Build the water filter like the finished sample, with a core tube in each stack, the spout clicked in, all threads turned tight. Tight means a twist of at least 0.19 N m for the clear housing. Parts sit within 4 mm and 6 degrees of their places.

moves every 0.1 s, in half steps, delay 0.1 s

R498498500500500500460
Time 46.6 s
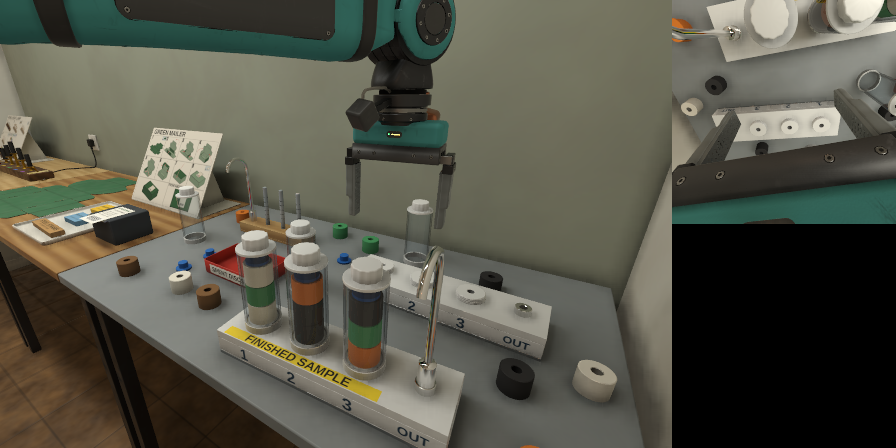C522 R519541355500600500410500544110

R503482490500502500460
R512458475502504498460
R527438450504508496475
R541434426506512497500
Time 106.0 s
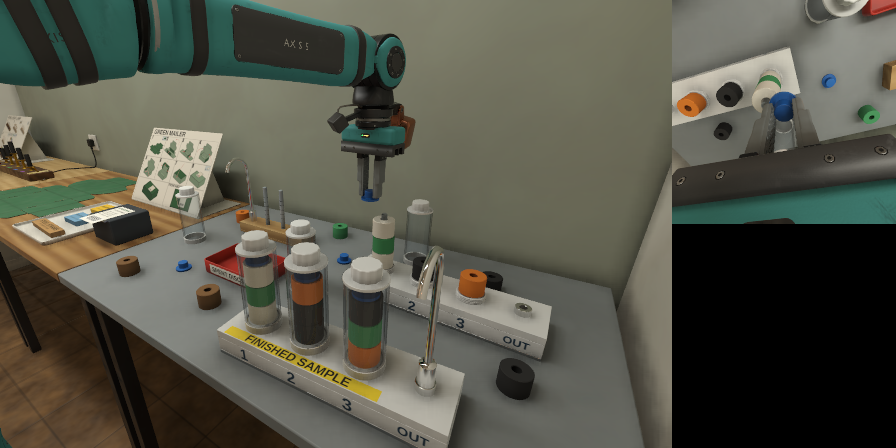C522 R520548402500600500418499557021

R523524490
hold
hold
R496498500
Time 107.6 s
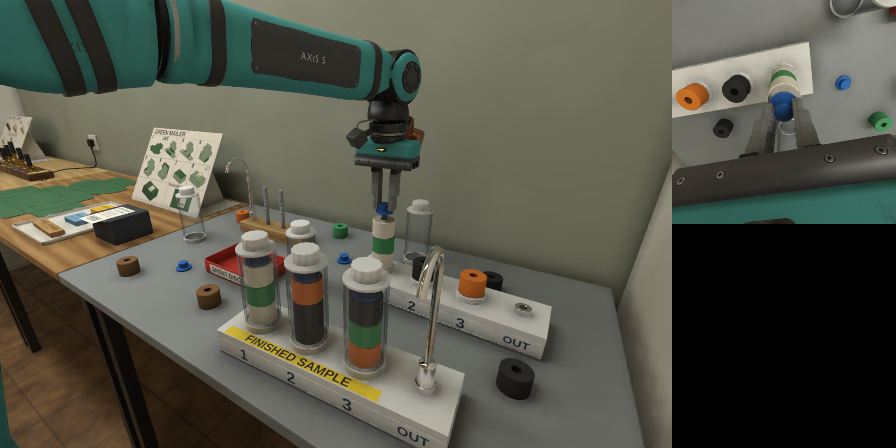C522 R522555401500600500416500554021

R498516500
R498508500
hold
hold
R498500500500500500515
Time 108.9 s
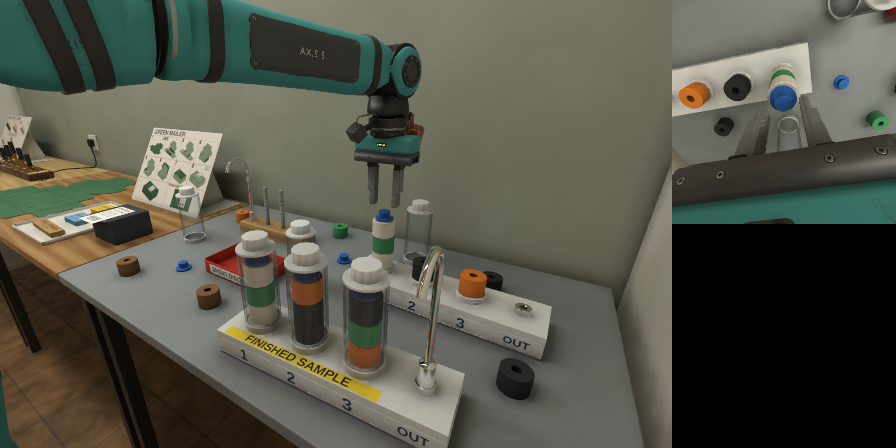C522 R520547401500600500415500552036

R402436519500468500500
R381456523500462500500
R373470526500458500500
R371482528500458500500
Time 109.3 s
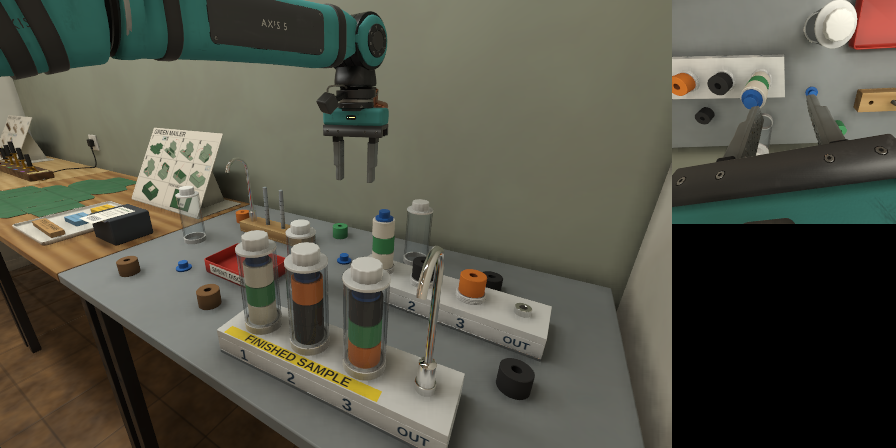C522 R502539405501600500406501533052

R372488532500458502500
R372494534502458502500
R374496536502456502500
R372500540502456500500
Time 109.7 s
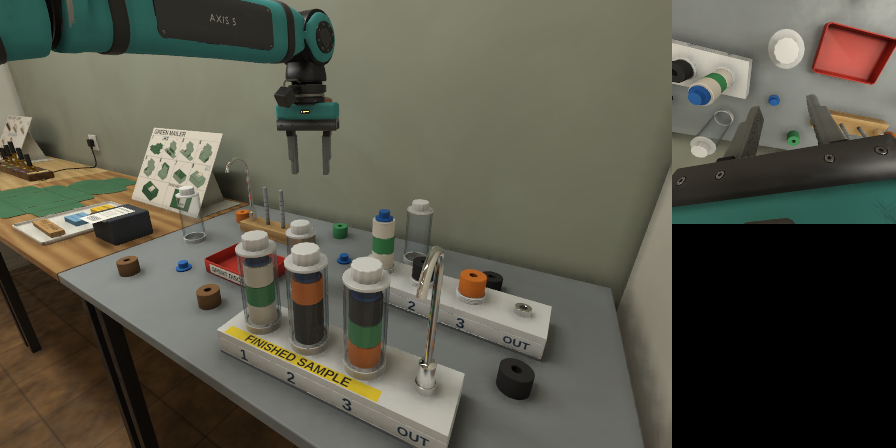C522 R480537411500600500400500508052

R373502544500456500500
R375506548500456502500
R379508551500456502500
R380510555500456502500
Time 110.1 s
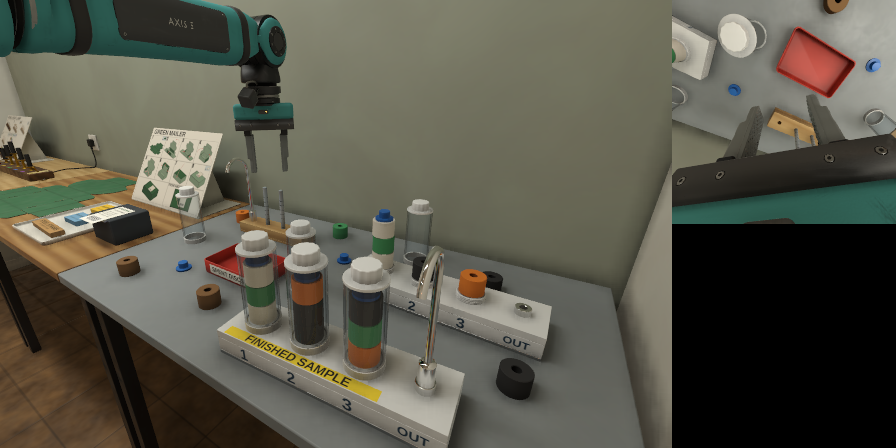C522 R459538419501600500402501481052

R384510559500456502500
R385512565500456502500
R389514568502456502500
R389516572502458502500
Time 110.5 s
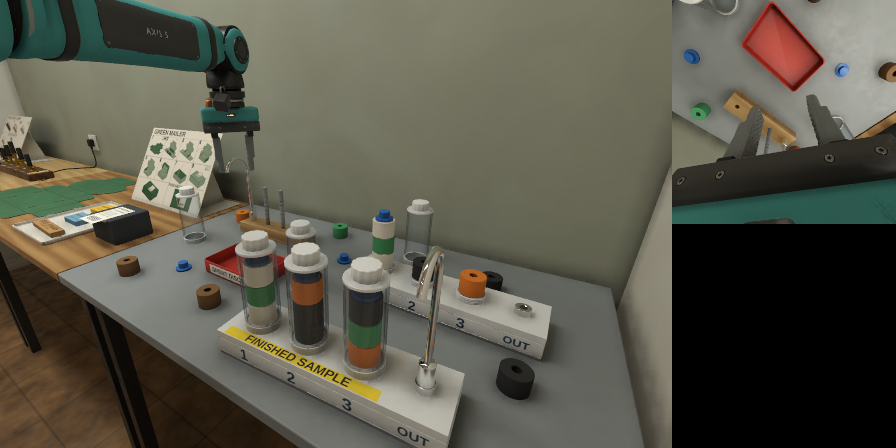C522 R439540430501600499410500456052

R392518574502458502500
R394520578500458500500
R398522581500456500500
R398524581500458500500
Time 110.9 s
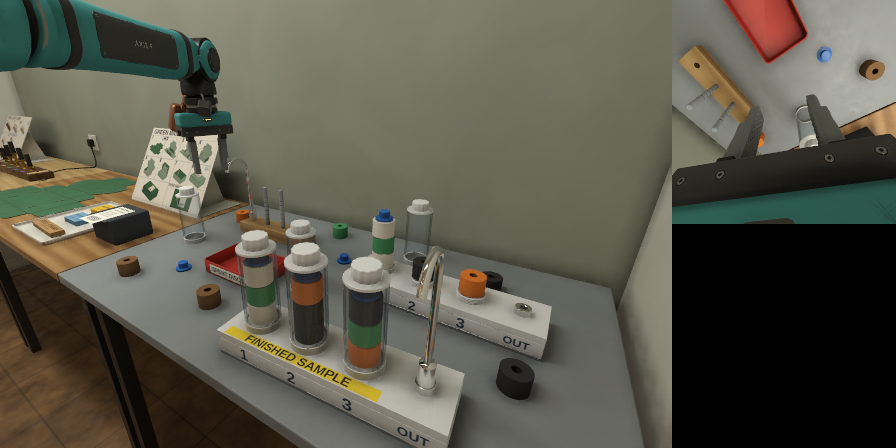C522 R421544443501600500425501434052

R402526583502458502500
R404530583502458502500
R408534581500460502500
R421540569500466502500
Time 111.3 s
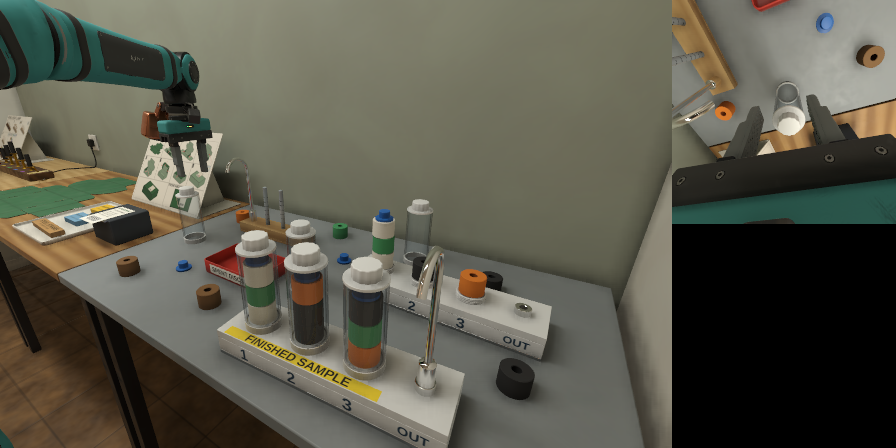C522 R404549458501600500444500417052

R443544551500476502500
R469536527502486502500
R487520511
R496506502502498500500
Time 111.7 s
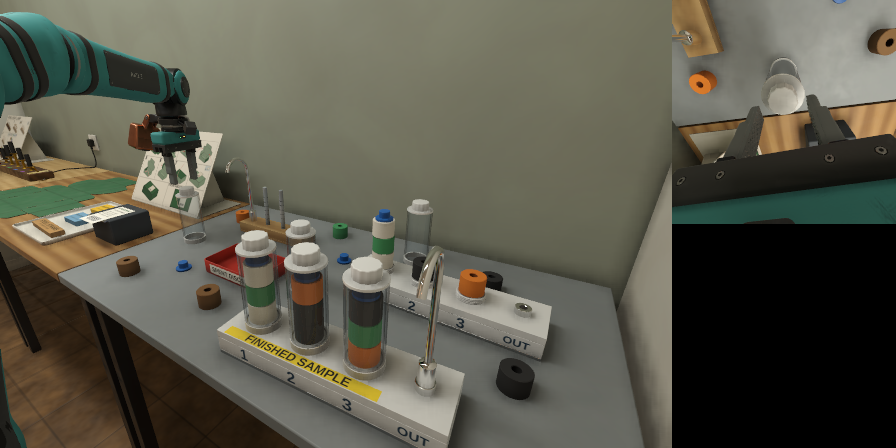C522 R396556465500600500453500411052

hold
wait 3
R502496496
R504496496
R507496495
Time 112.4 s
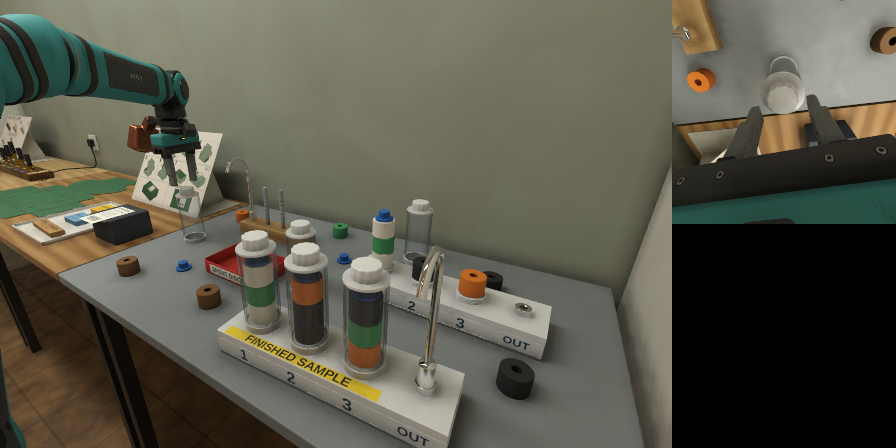C522 R396556465500600500454500411052

hold
hold
hold
R500510498
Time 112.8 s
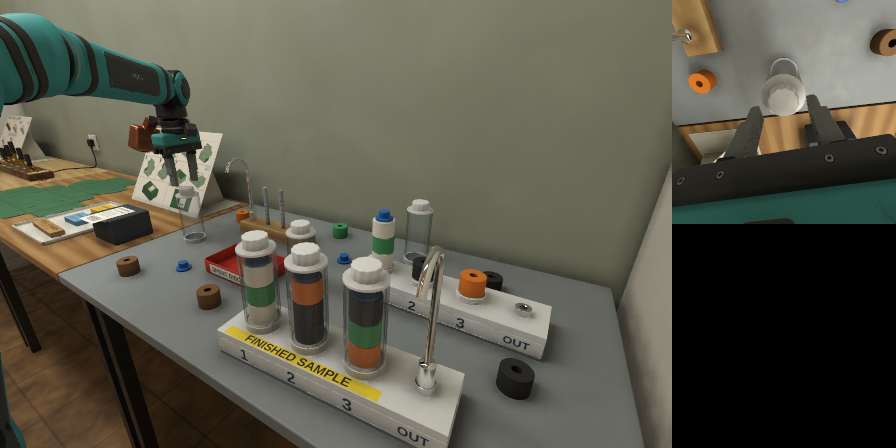C522 R396556465500600500454500411052

R502524498
R502532498
R502528498
R500518496
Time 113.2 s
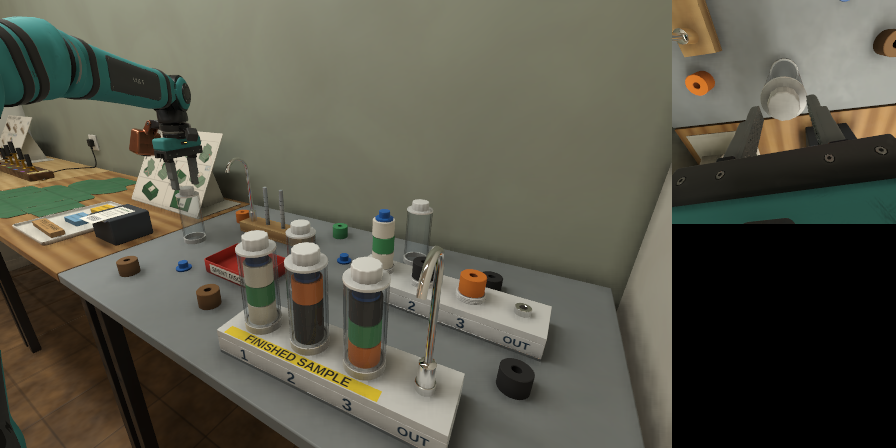C522 R397560465500600500454500411052

R500510496500500500460
R500504498500500500460
R502502498500500500460
hold
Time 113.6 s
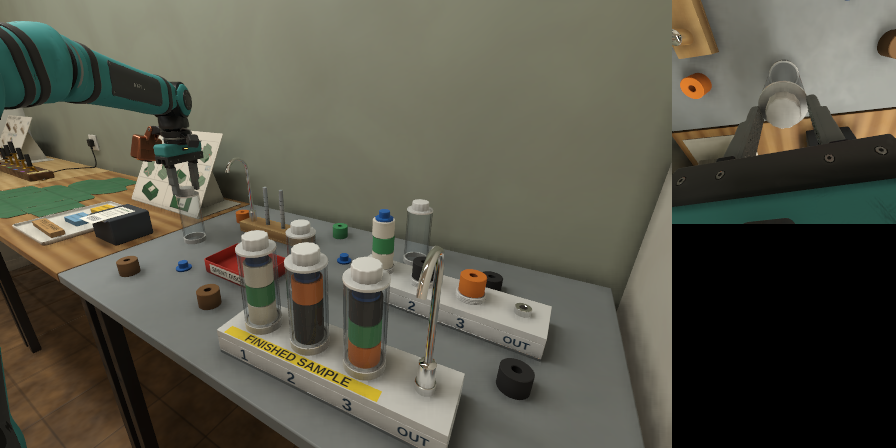C522 R397563465500600500454500411052

hold
hold
R500496498500500500460
R500496498500500500490
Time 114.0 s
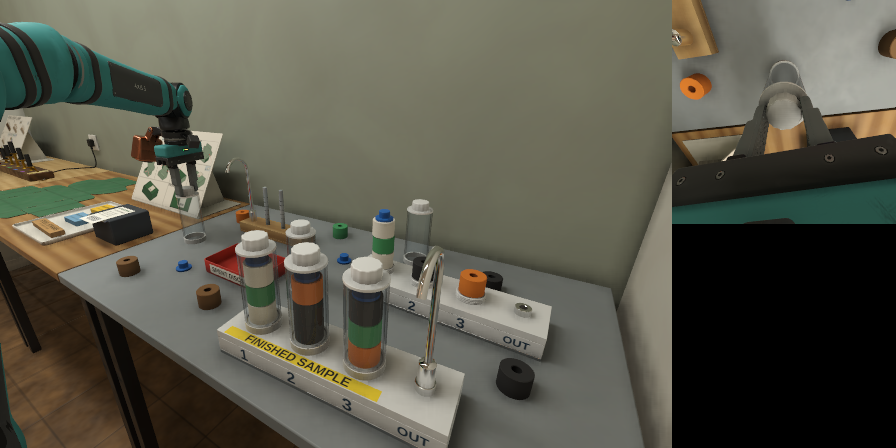C522 R397563465500600500454500411036

R502492496500500500490
R511466491500498500490
R526436484502496500500
R551412471502490500500
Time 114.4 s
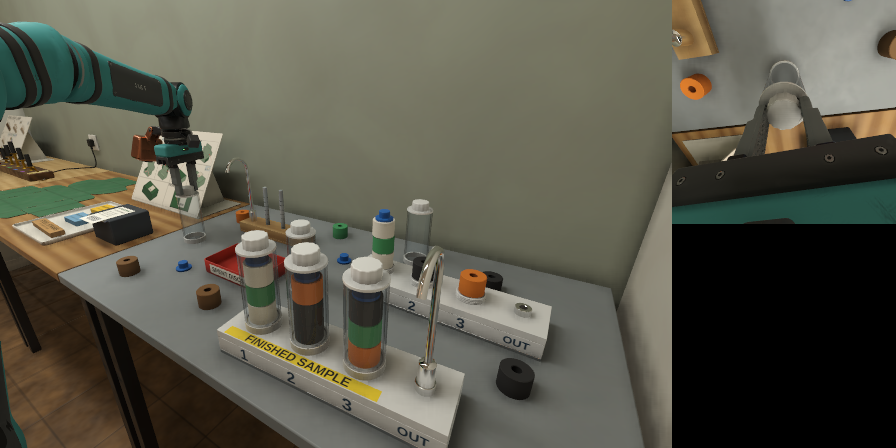C522 R398561465500600500454500411036

R574408459500486500500
R595416449500482500500
R606424446500482500500
R612434443500482500500
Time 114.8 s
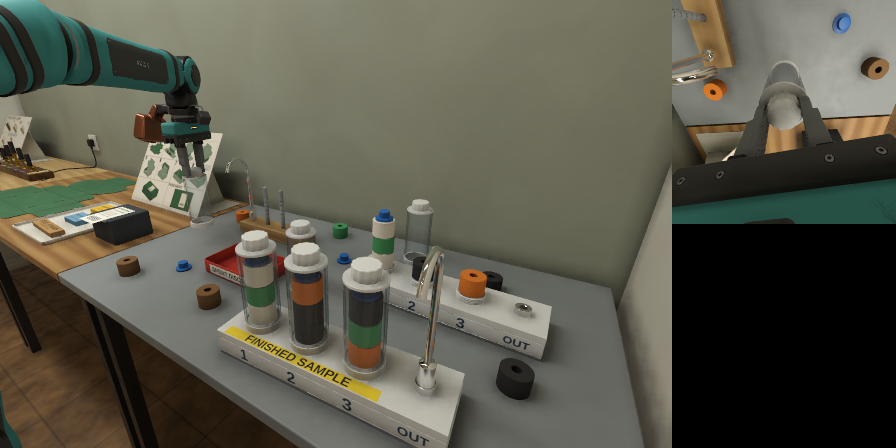C522 R410546458500600500462500408036

R612438441498480500500
R614442439498480498500
R616446439500480498500
R619448437500480498500
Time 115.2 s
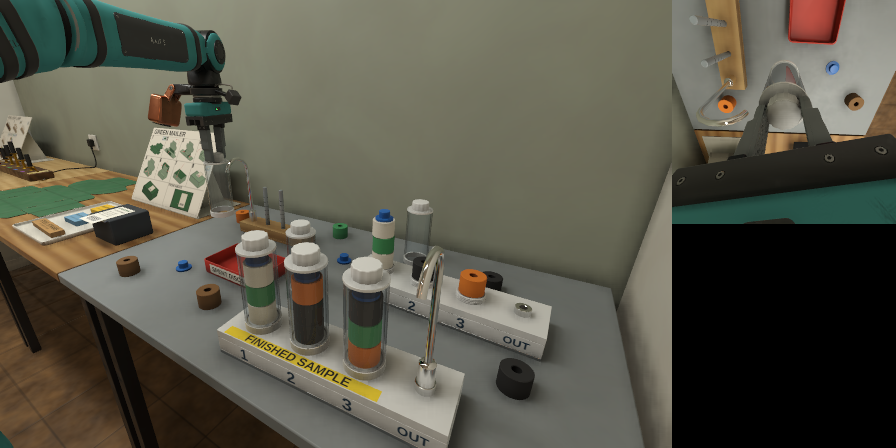C522 R430535448500600500473500404036

R619452437500480500500
R619456437498480500500
R619456437498480500500
R621456437500478498500
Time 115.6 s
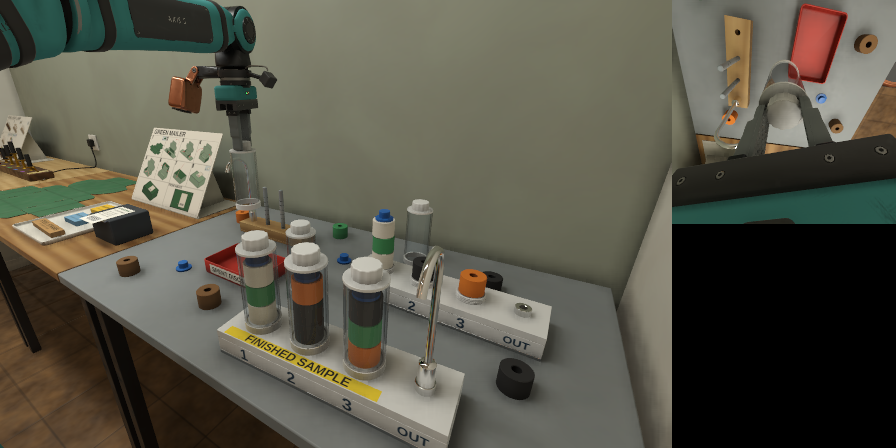C522 R450528437499600500485500401036

R621458437500478498500
R621462437500478498500
R621464437500480498500
R621466437498480498500
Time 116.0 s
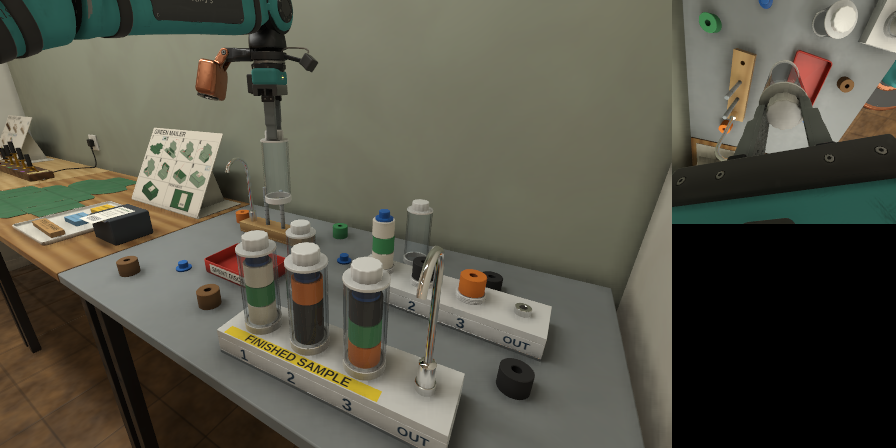C522 R471521427499600501499501400036

R621466437498480498500
R621468437498478498500
R623470436500478500500
R623474436500478500500
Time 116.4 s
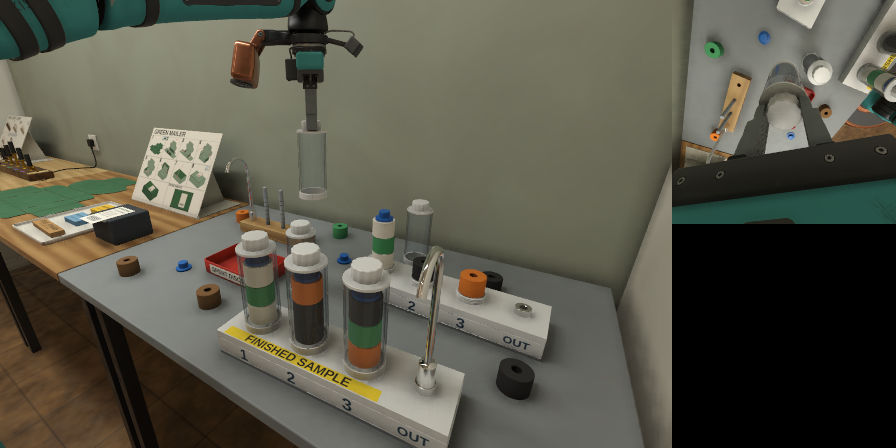C522 R492515416500600500512500401036

R623478436500478498500
R620484439498480498500
R612492443498480498500
R587510456498486498500
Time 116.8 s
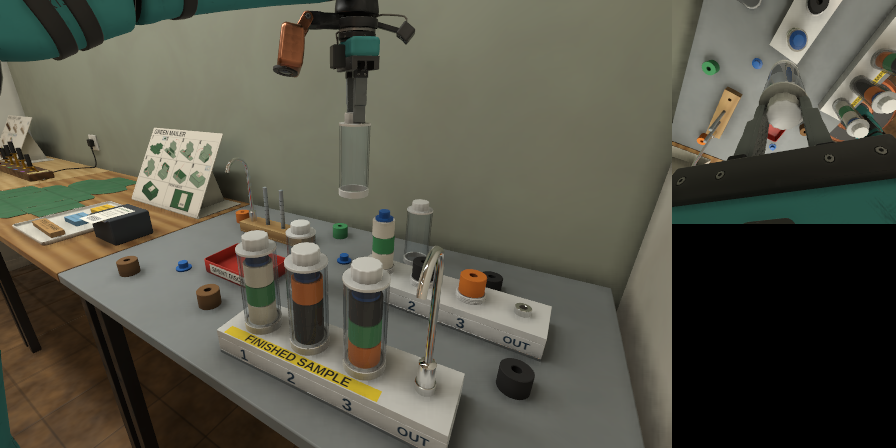C522 R513512405500600501524501403036

R555526471500490498500
R523524486
hold
hold
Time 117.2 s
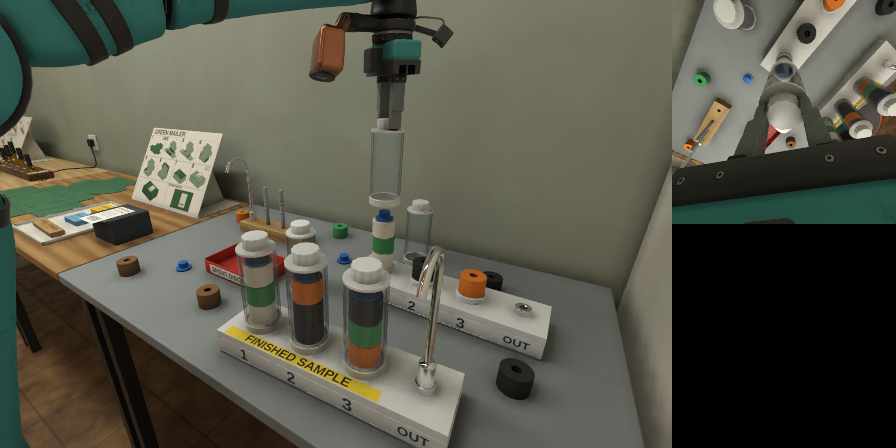C522 R523516400500600501530500405036

hold
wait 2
R494498499
R492498501
hold
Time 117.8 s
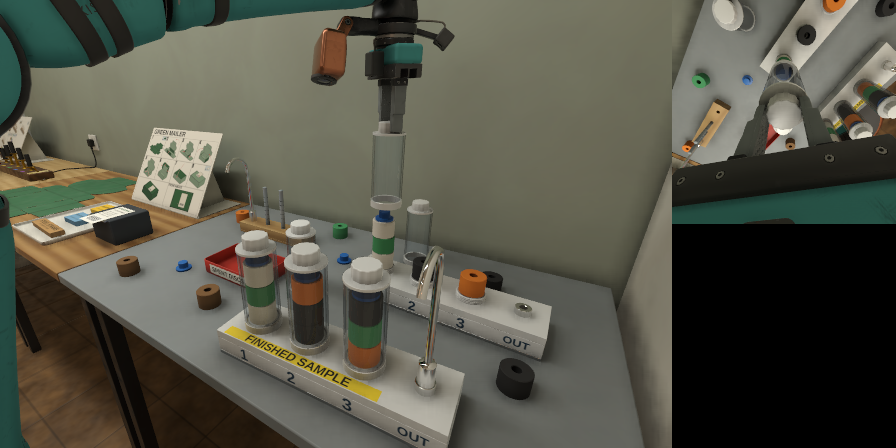C522 R522516400500600500530500405036

hold
hold
R498518500500498500500
R500542500500494500500
R500572500500486500500
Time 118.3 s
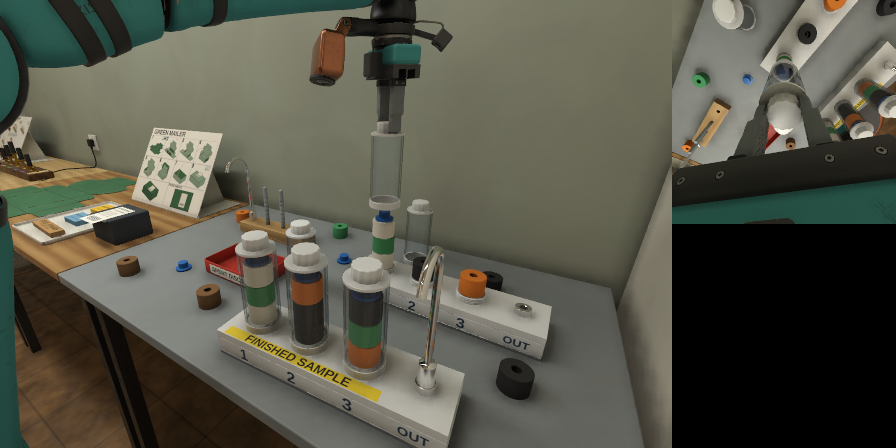C522 R522518401500600500531500405036

R498590498500480500500
R496602498500474500500
R496604500500472500500
R496594500500474500500
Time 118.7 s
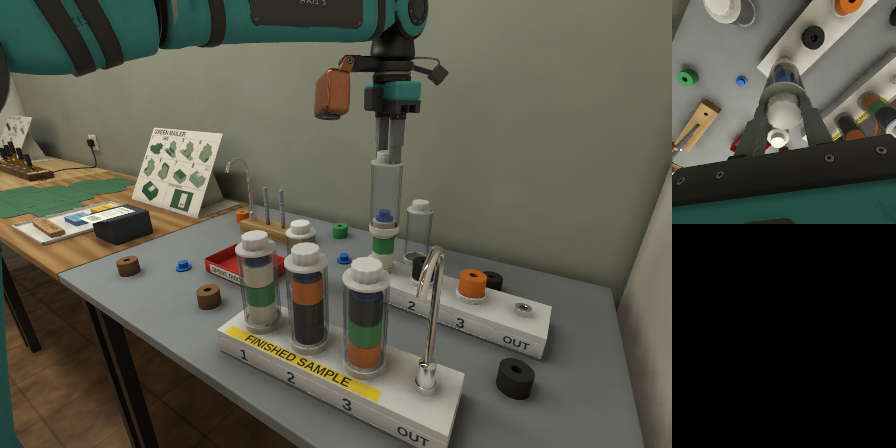C522 R522534401500600500542500409036

R498578500498478500500
R496556498
R496538498500502500500
R496520500500542500500
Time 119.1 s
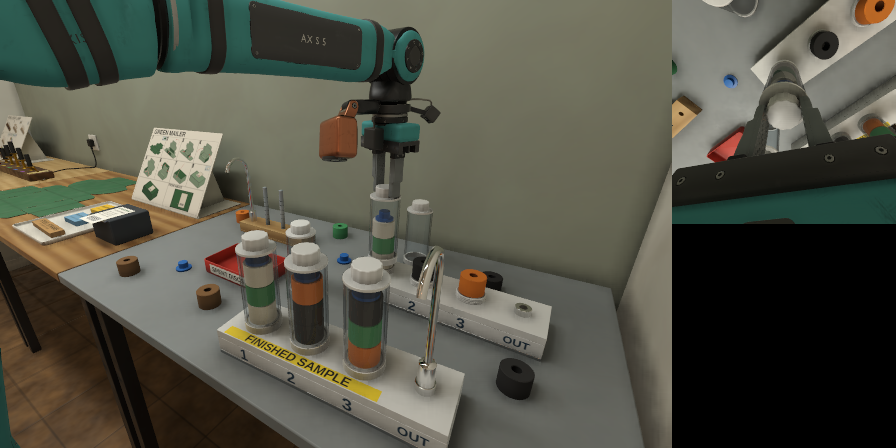C522 R522548401500600500552500415036

R498506500500586500500
R496500500500616500500
R496498500500628500500
R496498500500630500500
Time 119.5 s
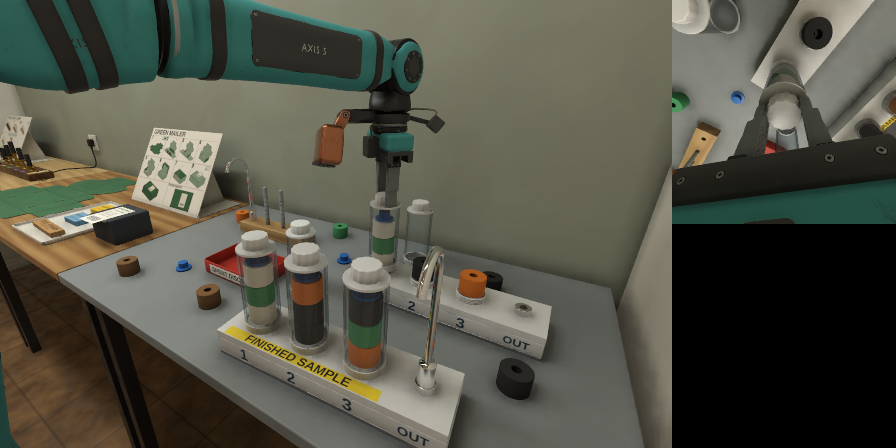C522 R523549401500600500506500400036

R496498500500630500500
R496498500500630500500
R496498500500630500500
R496498500502630500500
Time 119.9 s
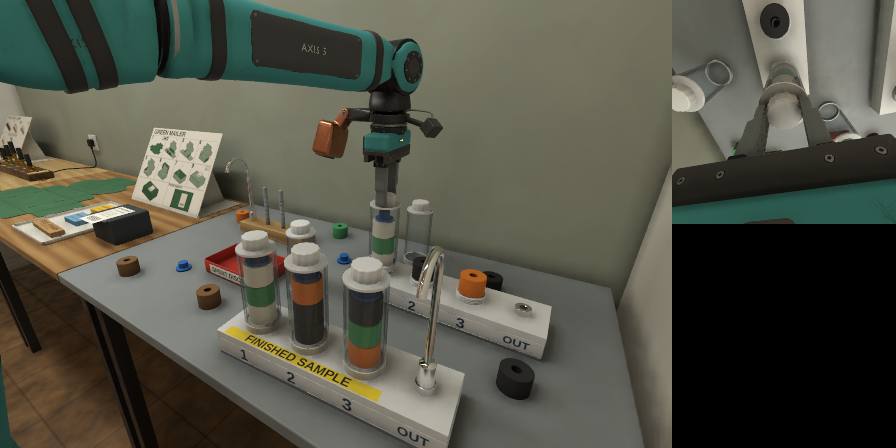C522 R523549401500600500433500425036

R496498502502630500500
R498498502502630500500
R498498502502630500500
R498498502502630500500
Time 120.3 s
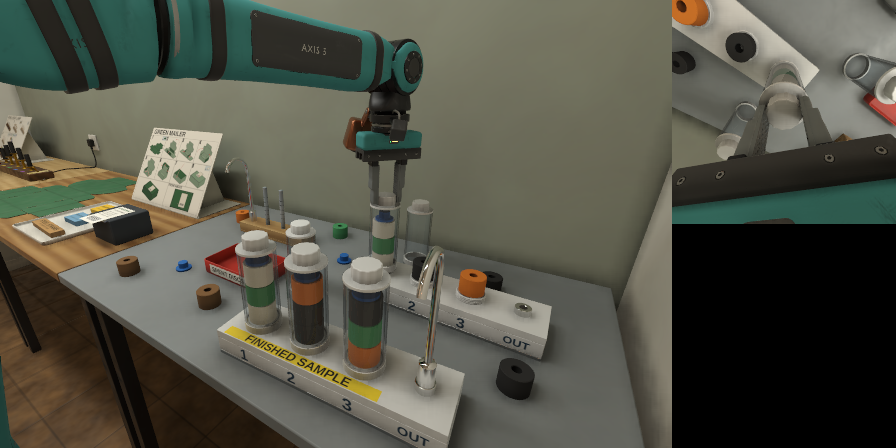C522 R522550401500600500400500494036

R498498502500630500500
R498498502500630500500
R498498502500630498500
R498498502502630498500
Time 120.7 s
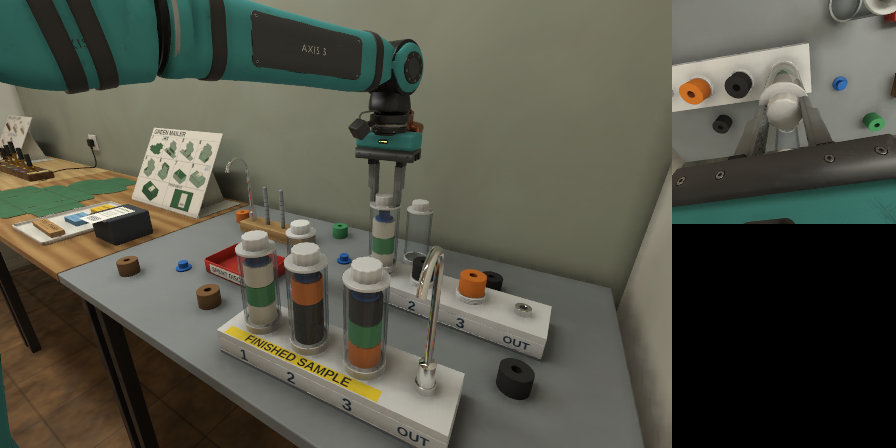C522 R522550401499600499425500566036

R498498502500630498500
R500498500500630498500
R500496500500630498500
R500496500500630498500
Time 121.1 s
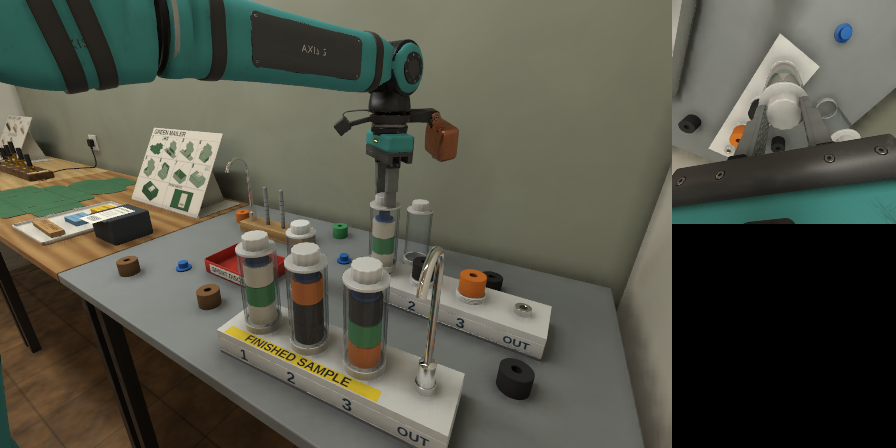C522 R522550401499600500494500600036

R500496500500630498500
R500496500500630498500
R500496500500630500500
R498496500500630500500
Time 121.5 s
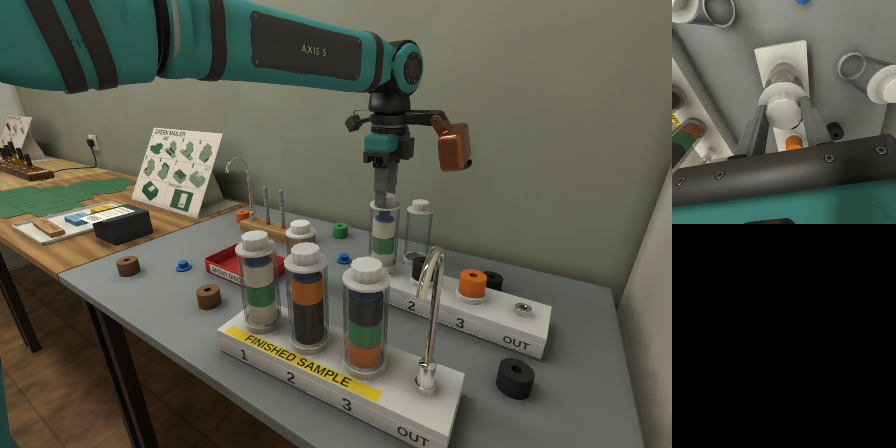C522 R522550401500600500566500575036

R498496498500630500500
R498496498500630500500
R498496498500630500500
R498496498500630500500
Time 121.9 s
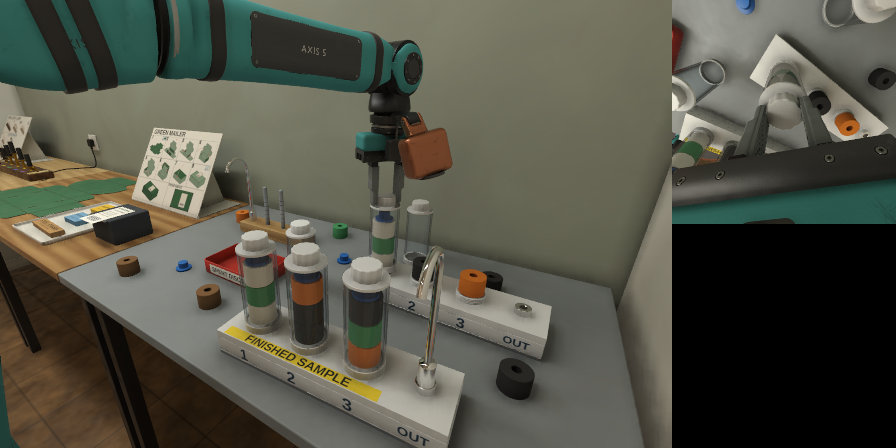C522 R522550401500600500600500506036

R498496498500622500500
R498496498500586500500
R498496498500546500511
R498496498500516500500
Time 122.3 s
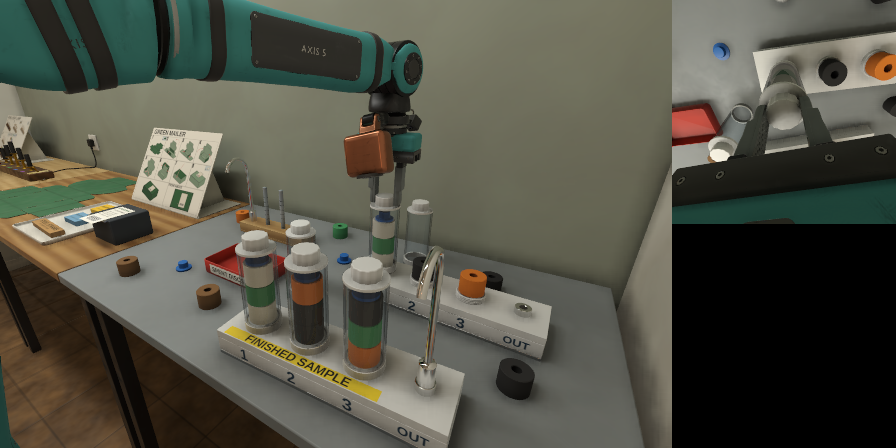C522 R523550401500600500583500444038

R496496500500506500500
hold
hold
hold
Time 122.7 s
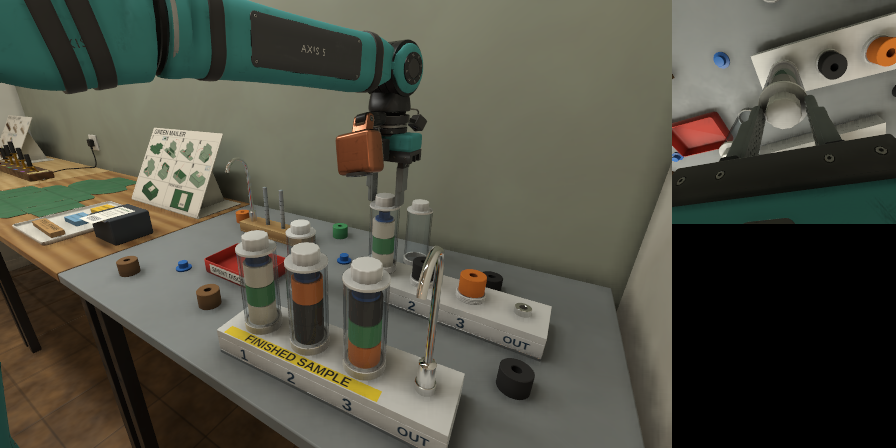C522 R522550401500600500580500440047

R498498498500500500500
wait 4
R496496498500492500500
R496496498500454500500
R496496498500410500500
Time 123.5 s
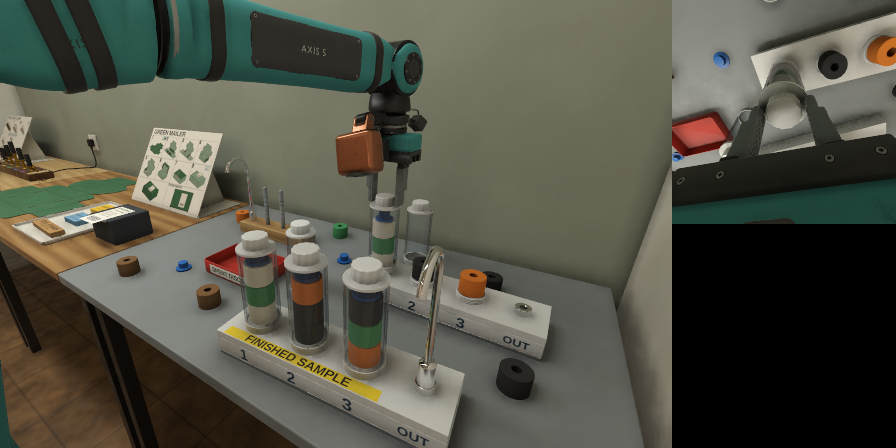C522 R522550401500600500582500442047

R496496500500376500500
R496498500500364500500
R498498500500362498500
R498498498500362498500
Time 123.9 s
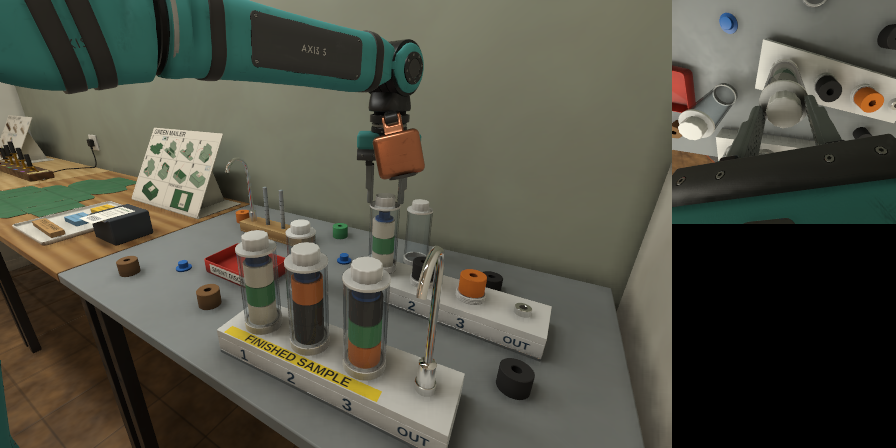C522 R522550401499600500600501510047

R498496498500362498500
R496496498500362500500
R496496500500362500500
R496498500500362500500
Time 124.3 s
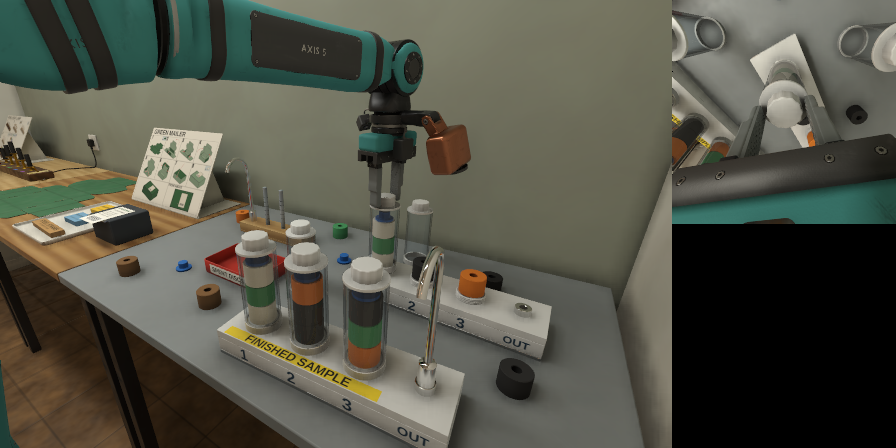C522 R522550401499600500560500580047

R498498500500362498500
R498498498502362498500
R498496498502362500500
R498496498500362500500
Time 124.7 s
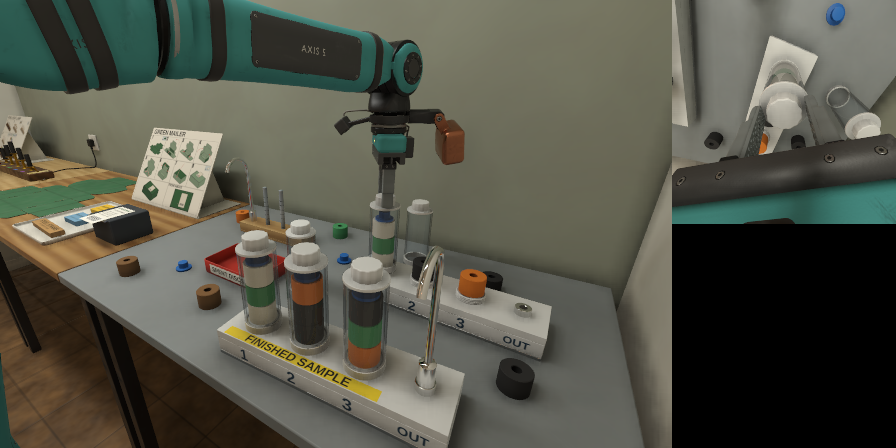C522 R522550401500600500480500598047

R498498500500362500500
R496498500500362500500
R496498500500364500500
R498496498500364500500
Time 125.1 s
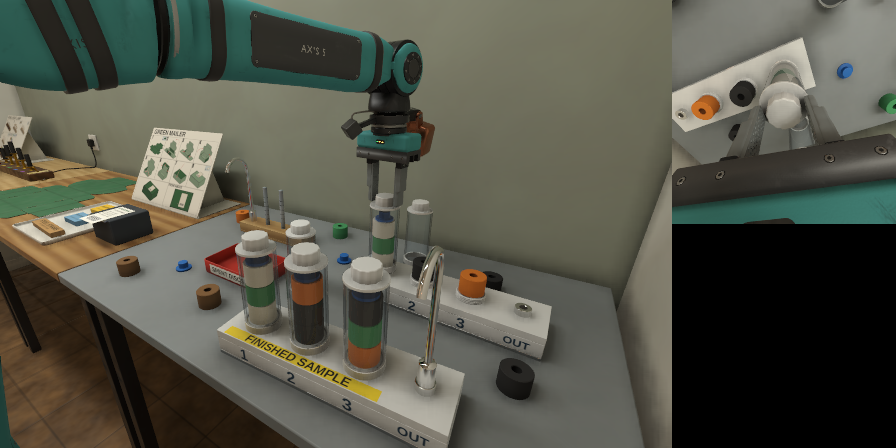C522 R522550401500600500414500551047

R498496500500362500500
R498496498500362500500
R498498500500362500500
R498498498500362502500
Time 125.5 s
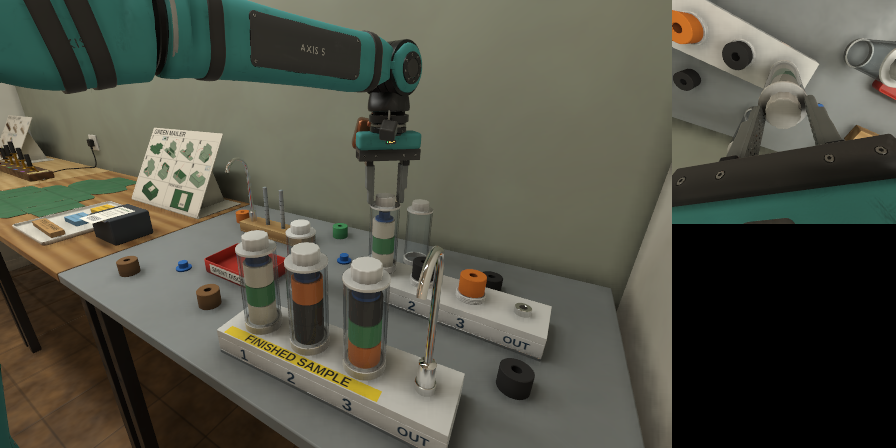C522 R522550401501600500404500471047

R498498500500362502500
R498498500500362502500
R496498500500362500500
R496496500500362500500
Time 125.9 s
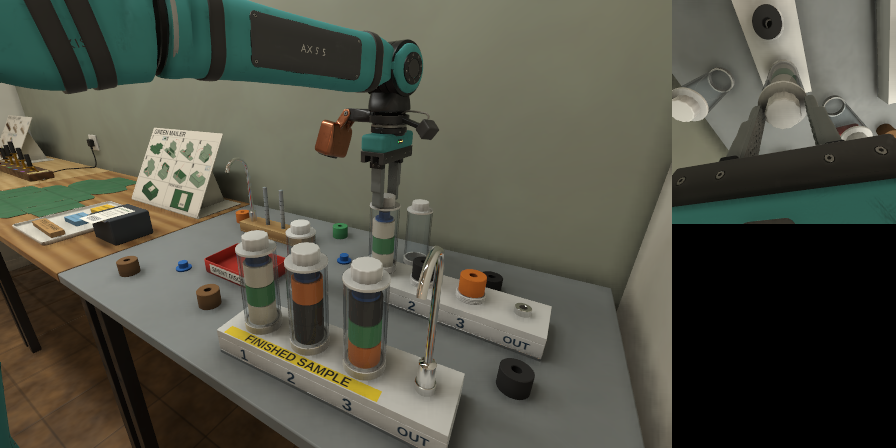C522 R522550401500600500457500410047

R496496500500362500500
R498496500500370500500
R498498498500408500500
R498498498500450500460
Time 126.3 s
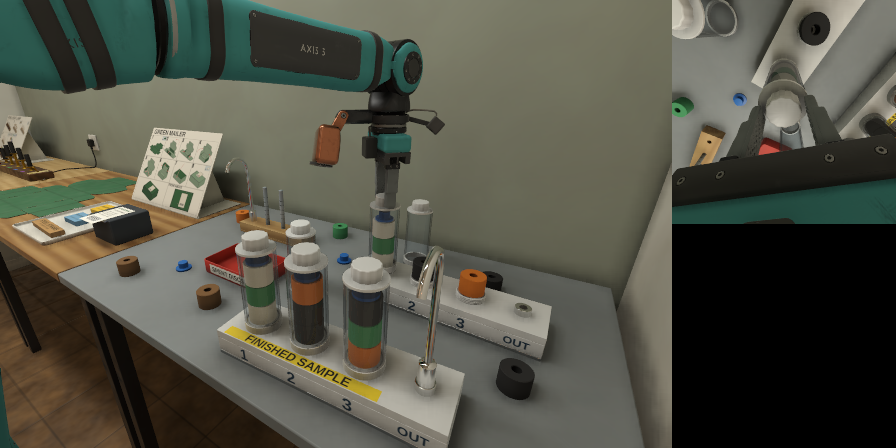C522 R522550401500600500536501407047

R498498498498482500460
R498498500498494498460
R498498500500498498490
R498498500500500498490
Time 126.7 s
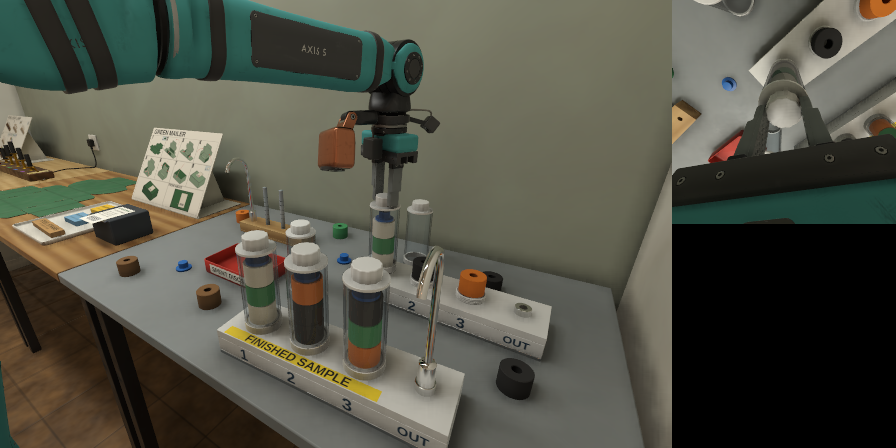C522 R522550401500600500549501413036

R498498500498500500490
hold
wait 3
R498498498500546498500
R498498498500594498500
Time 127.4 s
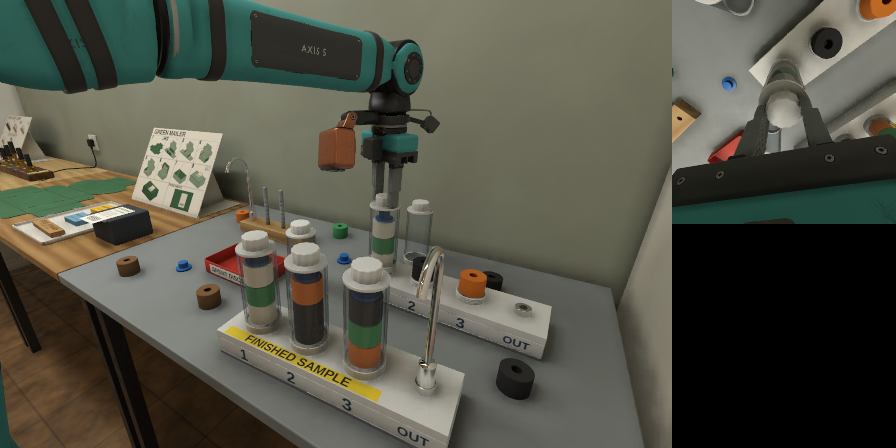C522 R522550401499600500549501413036

R498498498500630498500
R498498498498638500500
R498498498500638500500
R498498498500638500500
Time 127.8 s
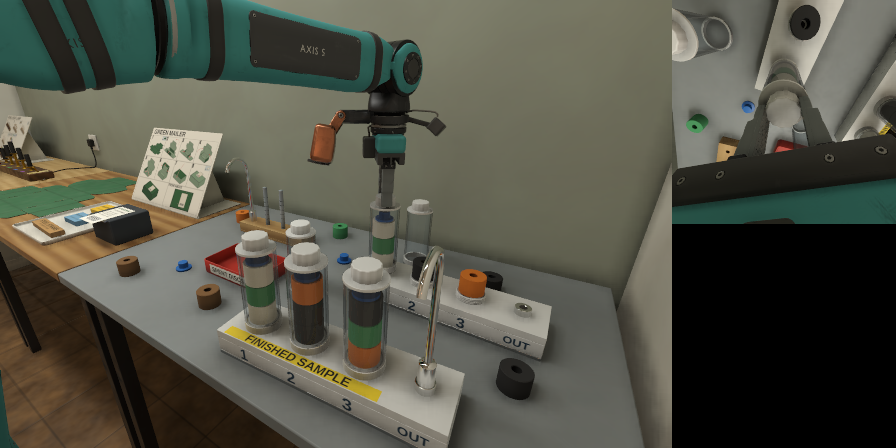C522 R522550401500600500478500403036

R498498498500638500500
R498498498500638500500
R498498498500638500500
R496498496500638500500
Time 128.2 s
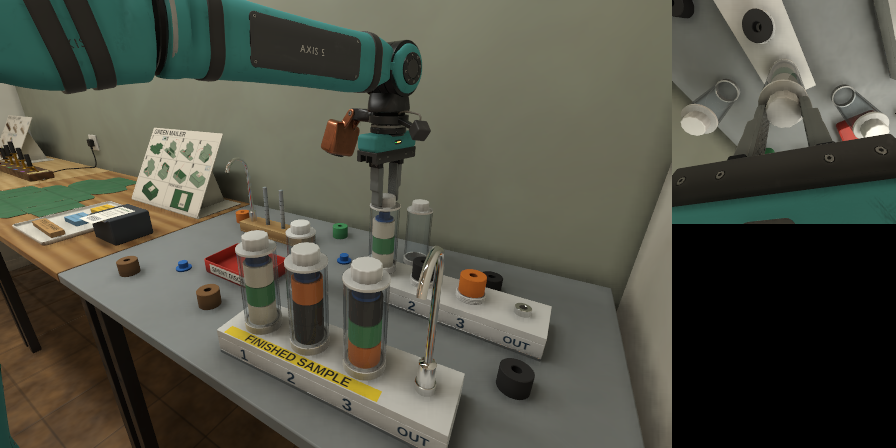C522 R522550401500600500413500451036

R496498496500638500500
R496498496500640500500
R496498496500640500500
R496498496500638500500
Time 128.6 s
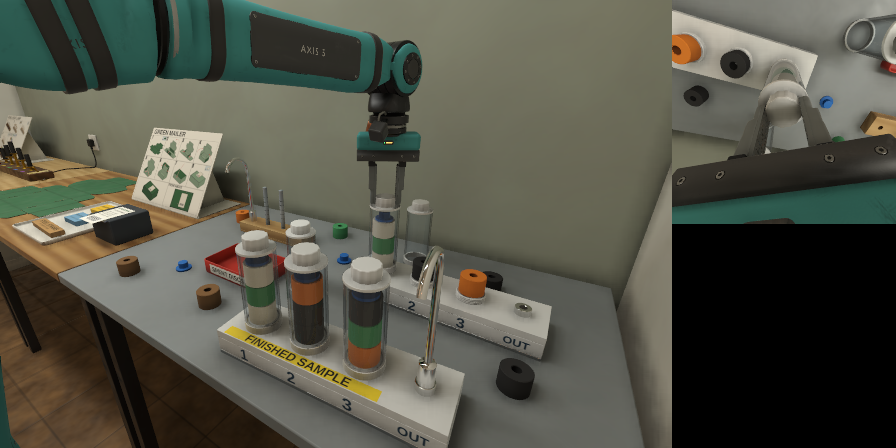C522 R522550401500600500405500532036

R496498496500638500500
R496498498500638500500
R494498497500638500500
R494498497502638500500
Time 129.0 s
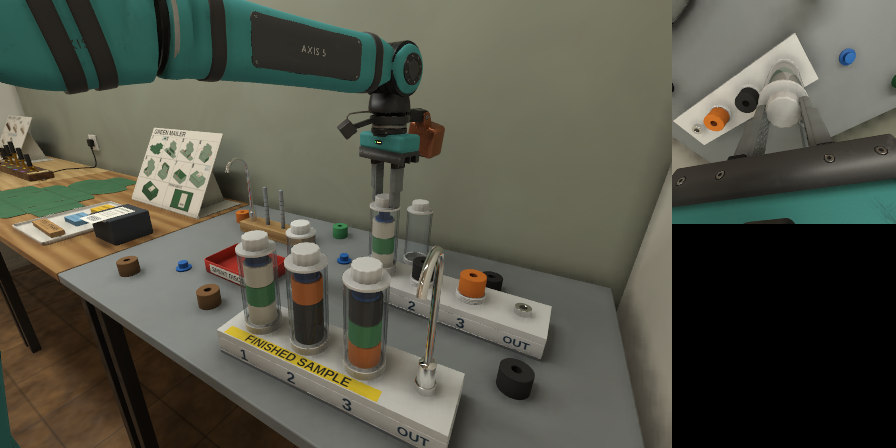C522 R523550401500600500460500592036

R494498497502638500500
R494498497502640500500
R496498500502638500500
R496498500502638500500
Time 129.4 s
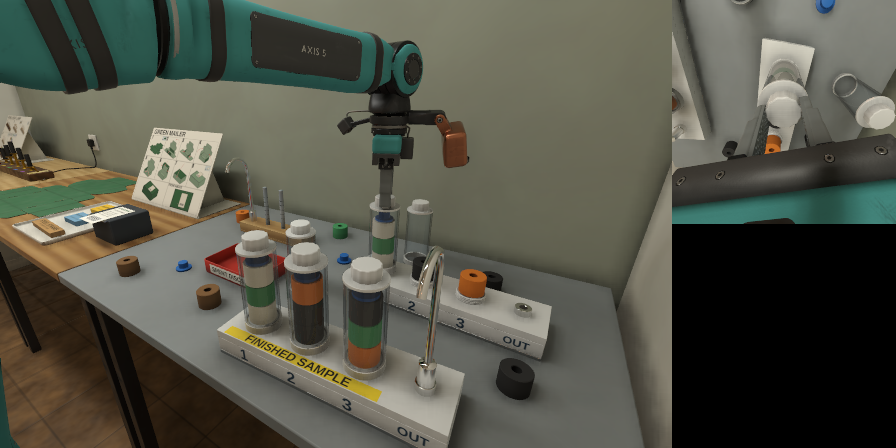C522 R523550401500600500541500591036

R496498500502638500500
R494498499502638500500
R496498500500638498500
R496498500500638498500
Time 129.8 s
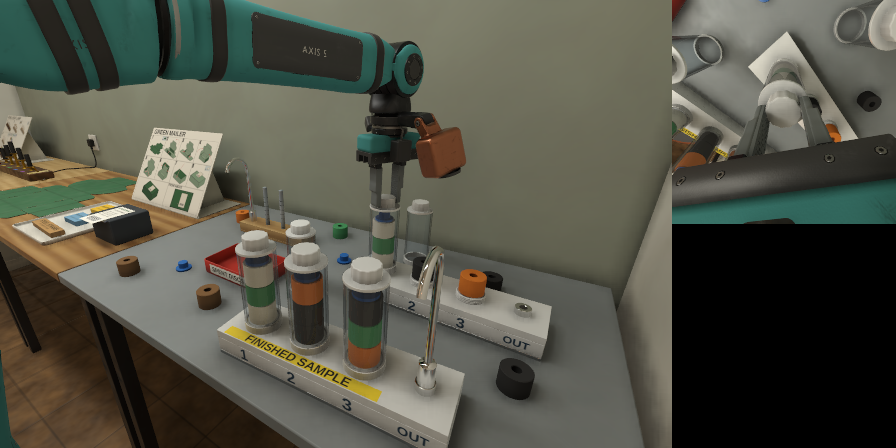C522 R522550401500600500595500531036

R496498500500638498500
R496498500500632498500
R496498500500594498500
R498498500500550498511
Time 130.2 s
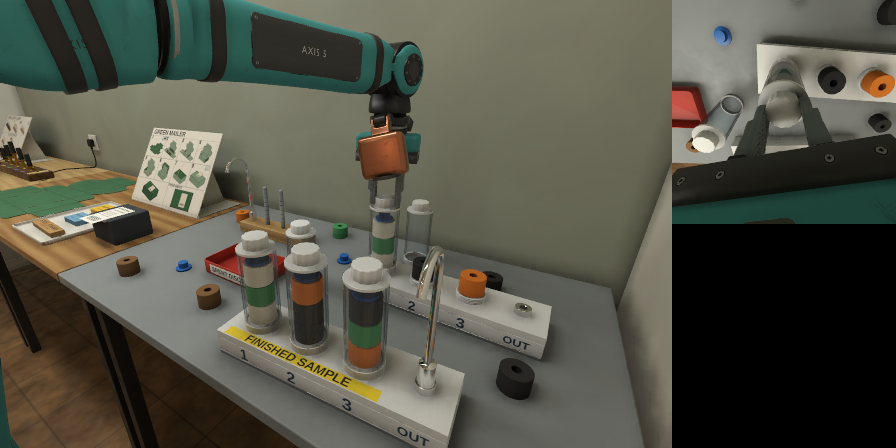C522 R522550401500600500588500452036

R498498500500518498500
hold
R498496498500502500500
hold
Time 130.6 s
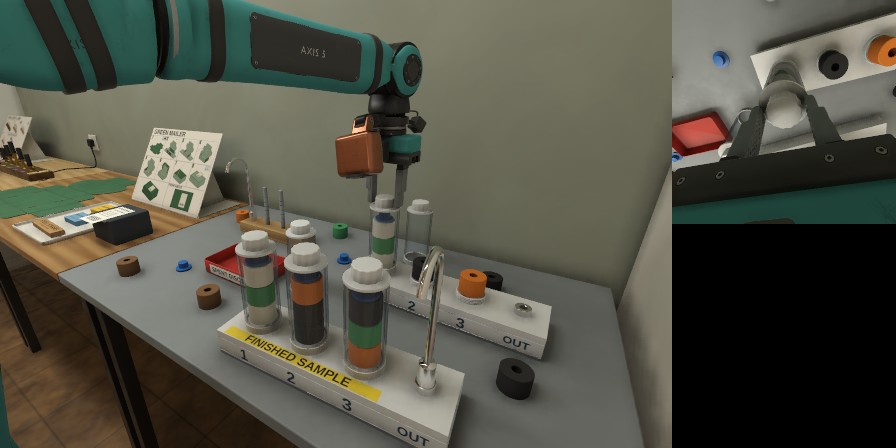C522 R522551401500600500580500440047

hold
R496498500
hold
hold
